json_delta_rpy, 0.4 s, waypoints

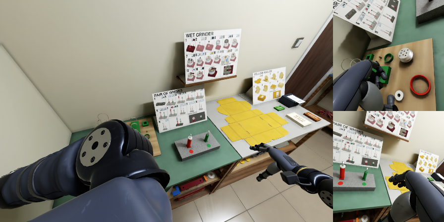R 522 111 279, -8 36 -93, 62 75 23, 96, tips 15 -12 123, 21 106 124, 4 106 125, -13 107 122, -28 104 102. L 103 590 70, 0 -1 -100, -92 -40 0, 22, tips 16 -21 107, 17 -72 108, 6 -43 75, -10 -40 66, -22 -40 59. Base. Head 61 42. Camera 90 74 770, 36 65 -67, 88 -48 0

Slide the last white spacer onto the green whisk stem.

{"right": {"position": {"x": 0.1, "y": -0.1, "z": 0.1}, "thumb": {"thumb_x": 0.0, "thumb_y": 0.1, "thumb_z": 0.0}}, "left": {"position": {"x": -9.5, "y": 4.8, "z": -33.5}, "rotation": {"roll": 0.3, "pitch": 0.1, "yaw": -1.8}, "thumb": {"thumb_x": 0.7, "thumb_y": -0.2, "thumb_z": 0.4}, "index": {"index_x": 0.0, "index_y": -0.1, "index_z": 0.0}, "middle": {"middle_x": 0.0, "middle_y": 0.0, "middle_z": 0.7}, "ring": {"ring_x": -0.1, "ring_y": -0.7, "ring_z": -0.7}, "little": {"little_x": 0.2, "little_y": 0.0, "little_z": 0.1}}, "base": {"forward": -0.2, "left": 0.1, "turn_left": 0.0}}
